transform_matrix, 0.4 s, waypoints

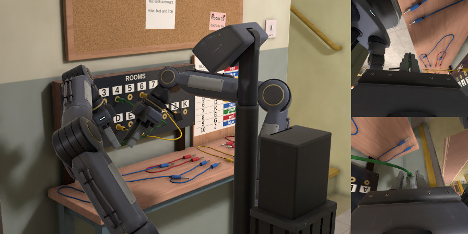R 431 -22 203, 23 57 -79, -93 37 0, 33. L 446 18 200, -17 -43 -89, 93 -37 0, 5. Base. Camera -705 869 630, 70 -67 -24, -69 -72 0
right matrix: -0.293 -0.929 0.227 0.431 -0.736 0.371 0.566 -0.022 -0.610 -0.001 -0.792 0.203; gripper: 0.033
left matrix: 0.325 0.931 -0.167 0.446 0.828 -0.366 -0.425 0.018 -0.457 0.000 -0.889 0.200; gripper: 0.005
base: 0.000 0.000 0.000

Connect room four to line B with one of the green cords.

right matrix: -0.287 -0.932 0.221 0.431 -0.739 0.363 0.568 -0.023 -0.610 0.000 -0.793 0.203; gripper: 0.000
left matrix: 0.326 0.931 -0.168 0.446 0.828 -0.366 -0.425 0.018 -0.457 0.000 -0.889 0.200; gripper: 0.000
